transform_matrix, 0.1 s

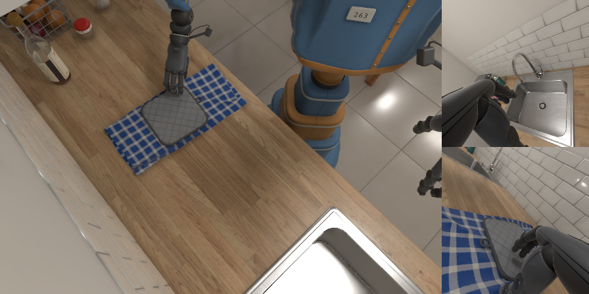R 162 -557 41, 20 -3 -98, 97 -16 20, 61, tips 17 8 123, 27 85 125, 6 86 125, -16 85 121. L 563 -27 452, 1 0 -100, -100 0 -1, 96, tips 17 13 122, 29 -105 124, 6 -107 125, -18 -107 121. Camera 784 -379 990, -38 -2 -92, -6 100 0
right matrix: 0.159 0.967 0.201 0.162 0.987 -0.156 -0.034 -0.557 -0.001 0.204 -0.979 0.041; gripper: 0.061; thumb: 0.017 0.008 0.123; index: 0.027 0.085 0.125; middle: 0.006 0.086 0.125; ring: -0.016 0.085 0.121
left matrix: -0.003 -1.000 0.012 0.563 -1.000 0.003 -0.001 -0.027 0.001 -0.012 -1.000 0.452; gripper: 0.096; thumb: 0.017 0.013 0.122; index: 0.029 -0.105 0.124; middle: 0.006 -0.107 0.125; ring: -0.018 -0.107 0.121

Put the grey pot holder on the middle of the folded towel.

right matrix: 0.159 0.966 0.202 0.162 0.987 -0.155 -0.033 -0.557 -0.001 0.204 -0.979 0.040; gripper: 0.064; thumb: 0.017 0.006 0.123; index: 0.027 0.086 0.125; middle: 0.006 0.086 0.124; ring: -0.017 0.086 0.121
left index: 0.029 -0.107 0.124
